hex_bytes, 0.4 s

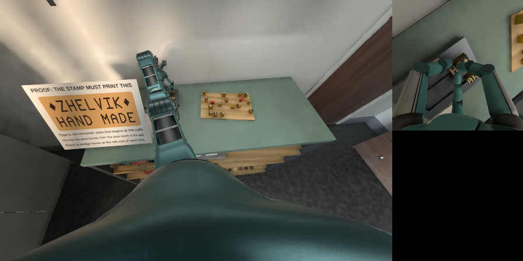R -161 553 597, 38 93 3, 54 -19 -82, 16, tips 0 -21 153, 6 3 146, -18 11 152. Base. Camera 599, 0 86 51, 100 0 0

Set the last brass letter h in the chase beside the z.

800800800800800800D738007C880583181E80C7E580F7F9800800800
